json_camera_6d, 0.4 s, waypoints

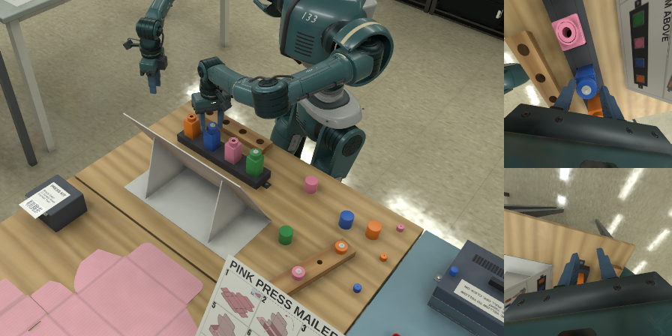R -318 -269 1761, -3 72 69, 19 -67 71, 33. L -127 -132 1677, -4 72 69, -94 21 -28, 45. Base. Camera 2050, 4 -71 -70
{"right": {"position": [-0.318, -0.269, 1.761], "rotation": [-0.982, -0.151, 0.115, 0.188, -0.674, 0.715], "gripper": 0.033}, "left": {"position": [-0.127, -0.132, 1.677], "rotation": [0.350, 0.658, -0.667, -0.936, 0.212, -0.282], "gripper": 0.045}, "base": [0.000, 0.000, 0.000]}

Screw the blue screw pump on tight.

{"right": {"position": [-0.318, -0.268, 1.761], "rotation": [-0.983, -0.147, 0.109, 0.180, -0.675, 0.715], "gripper": 0.032}, "left": {"position": [-0.126, -0.132, 1.677], "rotation": [0.957, 0.229, -0.180, -0.288, 0.652, -0.702], "gripper": 0.045}, "base": [0.000, 0.000, 0.000]}
